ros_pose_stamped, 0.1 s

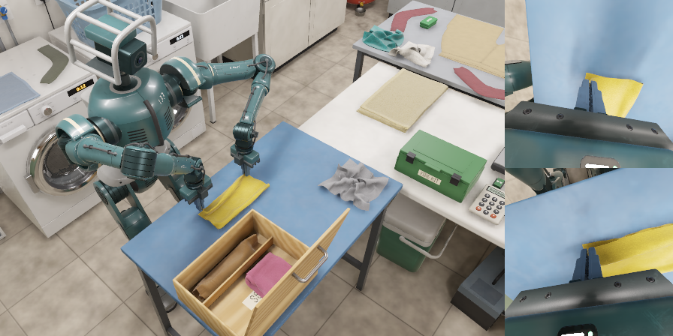R 290 12 843, 2 1 -100, 2 100 1, 3. L 296 255 830, 1 0 -100, 100 0 1, 3. Base. Camera 1146 -596 2084, -48 50 -72, 75 66 -4
right_pose: {position: {x: 0.2903, y: 0.0125, z: 0.8429}, orientation: {x: 0.012, y: 1.000, z: 0.003, w: 0.011}}
right_gripper: {position: 0.0026}
left_pose: {position: {x: 0.2964, y: 0.2545, z: 0.8301}, orientation: {x: 0.705, y: 0.709, z: 0.001, w: 0.003}}
left_gripper: {position: 0.0027}
base: {forward: 0.0000, left: 0.0000, turn_left: 0.000}

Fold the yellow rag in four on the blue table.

right_pose: {position: {x: 0.2853, y: 0.0127, z: 0.8498}, orientation: {x: 0.008, y: 1.000, z: 0.002, w: 0.030}}
right_gripper: {position: 0.0057}
left_pose: {position: {x: 0.2964, y: 0.2545, z: 0.8341}, orientation: {x: 0.706, y: 0.709, z: 0.001, w: 0.003}}
left_gripper: {position: 0.0049}
